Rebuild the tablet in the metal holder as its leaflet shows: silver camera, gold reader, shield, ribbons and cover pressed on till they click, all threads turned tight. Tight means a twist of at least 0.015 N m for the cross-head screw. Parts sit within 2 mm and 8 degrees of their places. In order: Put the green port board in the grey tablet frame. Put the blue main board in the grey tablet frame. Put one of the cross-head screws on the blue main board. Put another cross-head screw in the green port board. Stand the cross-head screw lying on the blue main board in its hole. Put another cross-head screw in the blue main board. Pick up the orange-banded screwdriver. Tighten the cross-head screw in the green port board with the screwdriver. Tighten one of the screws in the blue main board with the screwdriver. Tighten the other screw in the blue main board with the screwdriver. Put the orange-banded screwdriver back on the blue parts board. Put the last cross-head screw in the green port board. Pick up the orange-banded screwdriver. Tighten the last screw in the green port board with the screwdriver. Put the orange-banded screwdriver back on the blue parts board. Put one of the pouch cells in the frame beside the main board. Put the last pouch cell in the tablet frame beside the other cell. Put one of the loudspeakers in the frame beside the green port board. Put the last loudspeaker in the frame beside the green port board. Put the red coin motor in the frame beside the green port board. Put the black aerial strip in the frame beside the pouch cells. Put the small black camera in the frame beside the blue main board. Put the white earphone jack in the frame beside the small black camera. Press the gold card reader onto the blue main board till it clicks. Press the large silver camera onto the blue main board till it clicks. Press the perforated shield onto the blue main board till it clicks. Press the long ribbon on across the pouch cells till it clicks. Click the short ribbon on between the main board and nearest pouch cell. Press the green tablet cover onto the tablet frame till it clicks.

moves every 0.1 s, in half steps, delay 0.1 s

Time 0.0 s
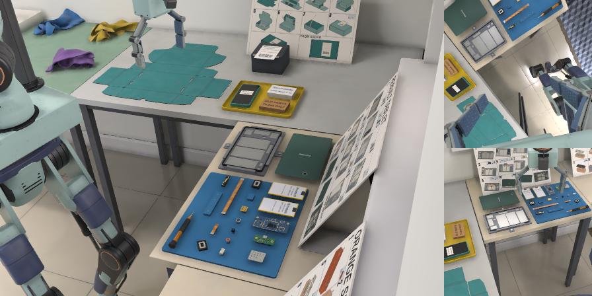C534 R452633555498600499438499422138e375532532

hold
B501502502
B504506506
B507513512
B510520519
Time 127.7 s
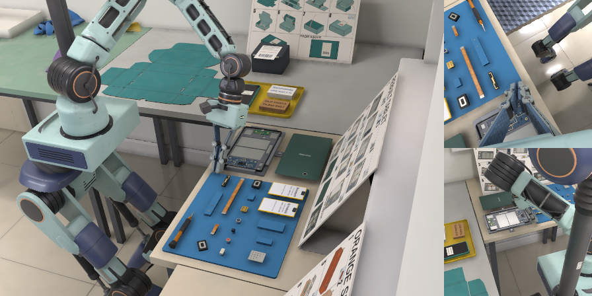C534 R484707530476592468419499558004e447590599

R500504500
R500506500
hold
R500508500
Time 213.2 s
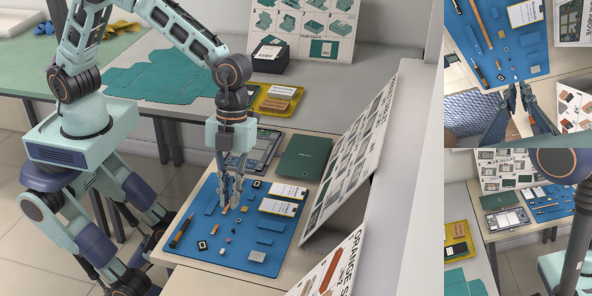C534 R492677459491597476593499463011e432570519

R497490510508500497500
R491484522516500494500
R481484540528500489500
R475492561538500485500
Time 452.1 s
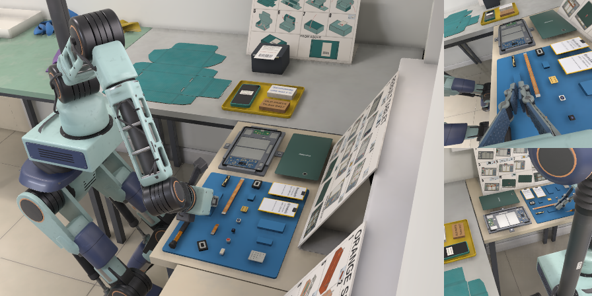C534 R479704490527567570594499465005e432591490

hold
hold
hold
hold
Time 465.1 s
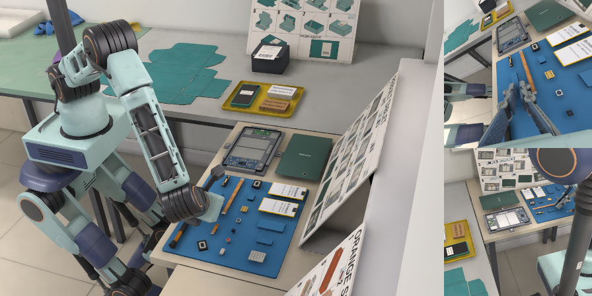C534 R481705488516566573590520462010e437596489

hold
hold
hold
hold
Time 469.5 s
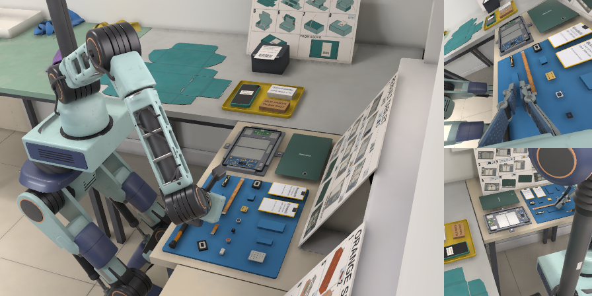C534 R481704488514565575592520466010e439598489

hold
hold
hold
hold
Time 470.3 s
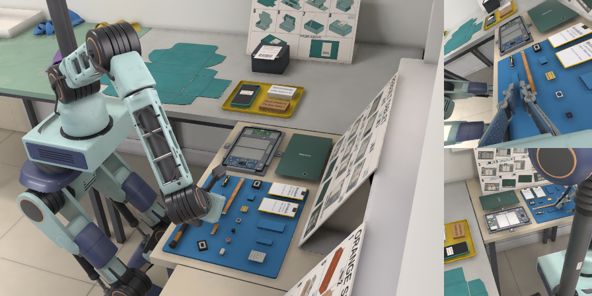C534 R481704488514565575592520465010e439598489

hold
hold
hold
hold
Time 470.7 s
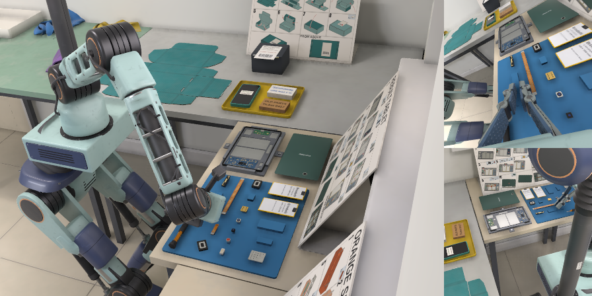C534 R481704488514565575592520465010e439598489

hold
hold
hold
hold
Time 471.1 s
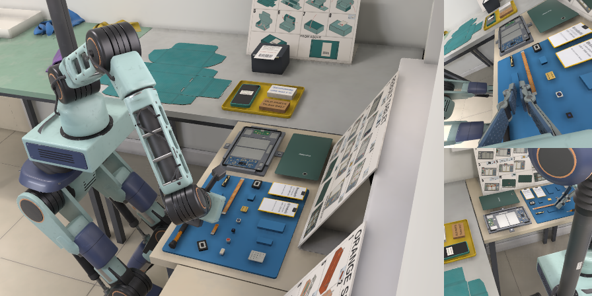C534 R481704488514565575592520465010e439598489

hold
hold
hold
hold
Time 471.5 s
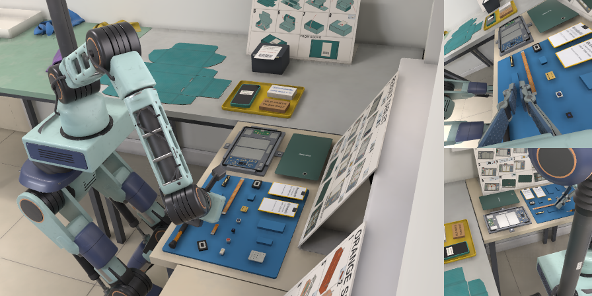C534 R481704488514565575592520465010e439598489

hold
hold
hold
hold
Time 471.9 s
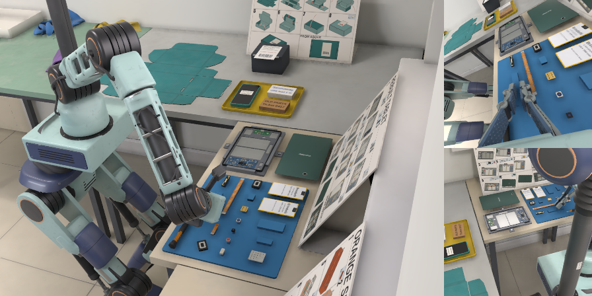C534 R481704488514565575592520465010e439598489

hold
hold
hold
hold
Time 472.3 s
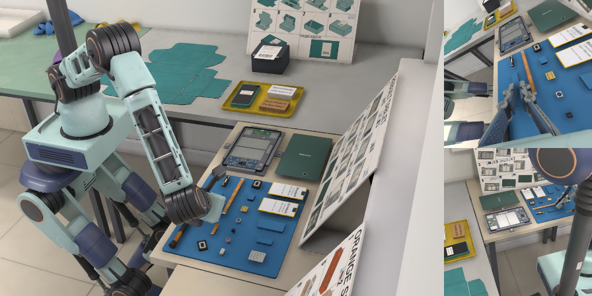C534 R481704488514565575592520465010e439598489

hold
hold
hold
hold
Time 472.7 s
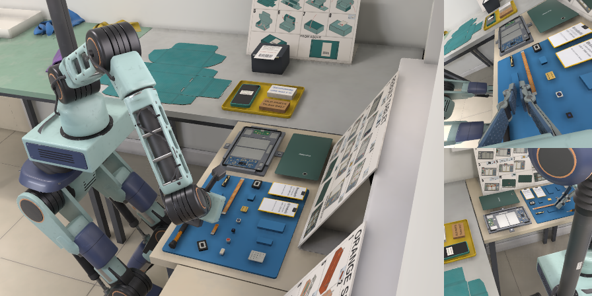C534 R481704488514565575592520465010e439598489

hold
hold
hold
hold
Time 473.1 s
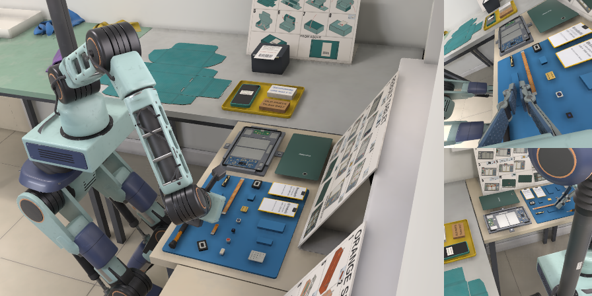C534 R481704488514565575592520465010e439598489

hold
hold
hold
hold
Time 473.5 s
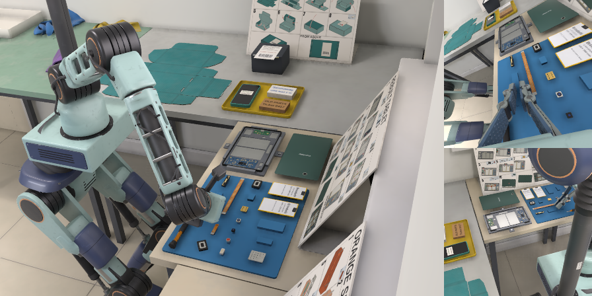C534 R481704488514565575592520465010e439598489

hold
hold
hold
hold
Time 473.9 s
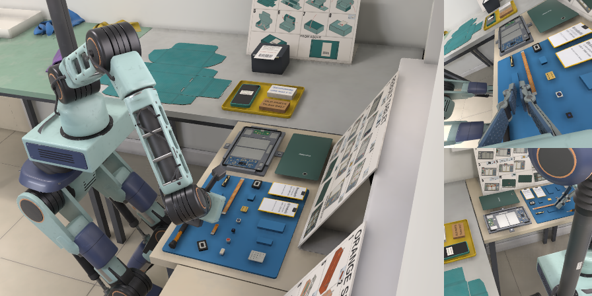C534 R481704488514565575592520465010e439598489

hold
hold
hold
hold
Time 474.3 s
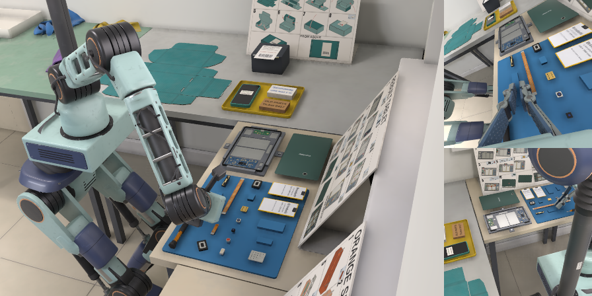C534 R481704488514565575592520465010e439598489

hold
hold
hold
hold
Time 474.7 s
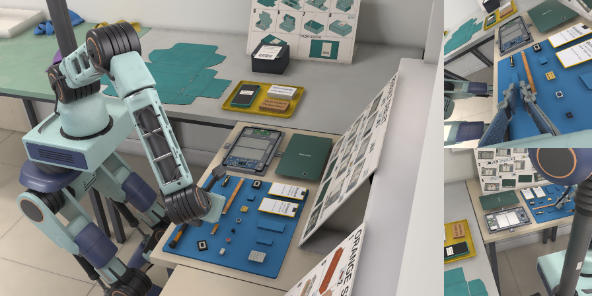C534 R481704488514565575592520465010e439598489

hold
hold
hold
hold
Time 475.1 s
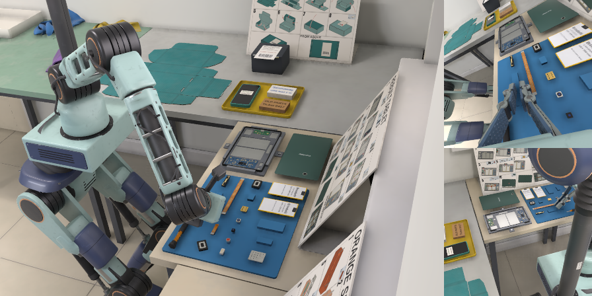C534 R481704488514565575592520465010e439598489

hold
hold
hold
hold
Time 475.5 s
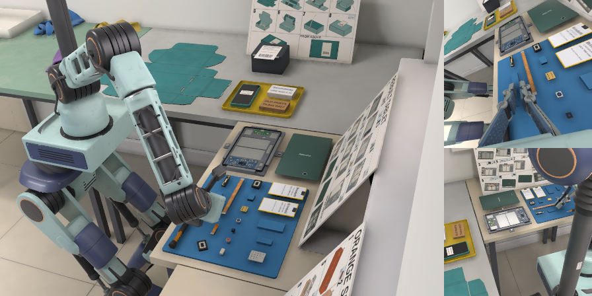C534 R481704488514565575592520465010e439598489

hold
hold
hold
hold
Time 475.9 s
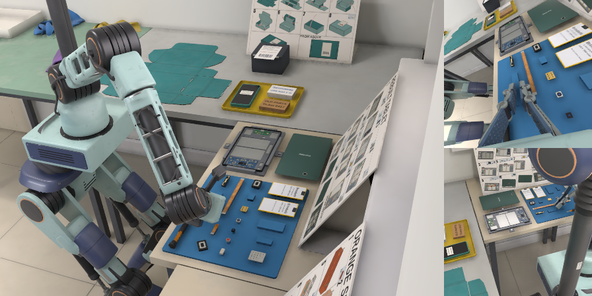C534 R481704488514565575592520465010e439598489

hold
hold
hold
hold
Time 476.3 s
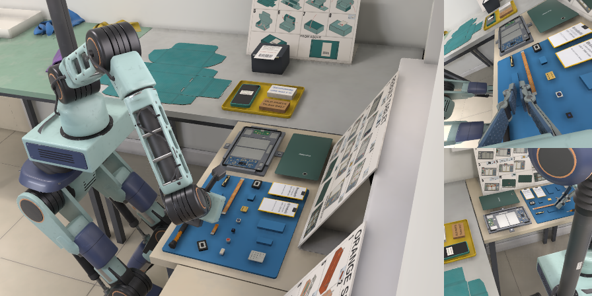C534 R481704488514565575592520465010e439598489

hold
hold
hold
hold
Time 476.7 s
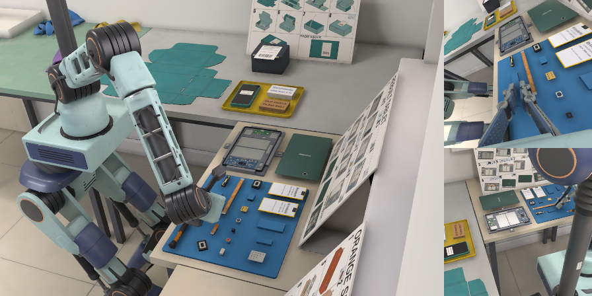C534 R481704488514565575592520465010e439598489

hold
hold
hold
hold
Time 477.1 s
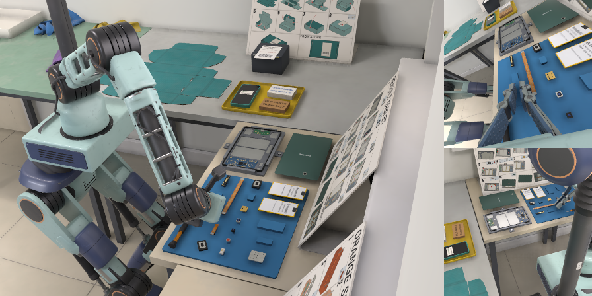C534 R481704488514565575592520465010e439598489

hold
hold
hold
hold
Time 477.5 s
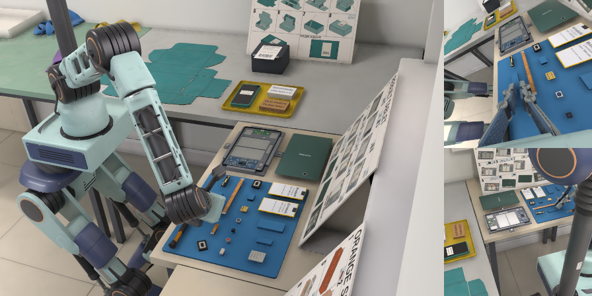C534 R481704488514565575592520465010e439598489

hold
hold
hold
hold
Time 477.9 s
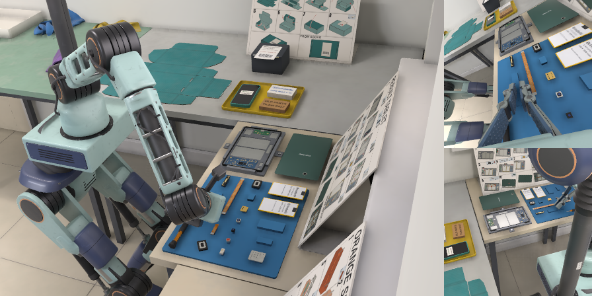C534 R481704488514565575592520465010e439598489

hold
hold
hold
hold
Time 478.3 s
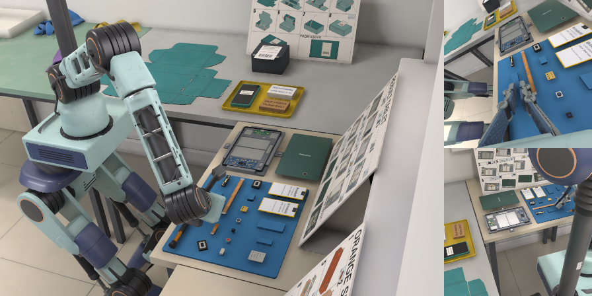C534 R481704488514565575592520465010e439598489

hold
hold
hold
hold
